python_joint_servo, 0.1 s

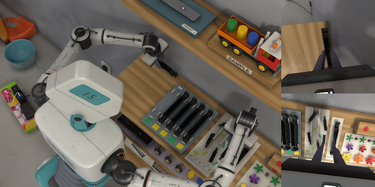R joints 104 65 -93 83 95 -101 17, 481 -437 107, 0 0 -100, 3 -100 0, 34. L joints 95 21 -91 78 80 -83 -32, 603 97 64, 30 1 -95, 95 1 30, 24. Torso joints 247. Base. Camera -254 -656 1734, 35 37 -86, 70 -71 -2
right.servo_j([1.818, 1.131, -1.616, 1.452, 1.657, -1.760, 0.296])
right.gripper.move(0.034)
left.servo_j([1.666, 0.367, -1.589, 1.357, 1.392, -1.449, -0.558])
left.gripper.move(0.024)
torso.move(0.247)
base.move(0.000, 0.000, 0.000)

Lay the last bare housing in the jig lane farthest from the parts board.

left.servo_j([1.693, 0.318, -1.578, 1.346, 1.453, -1.502, -0.765])
left.gripper.move(0.015)
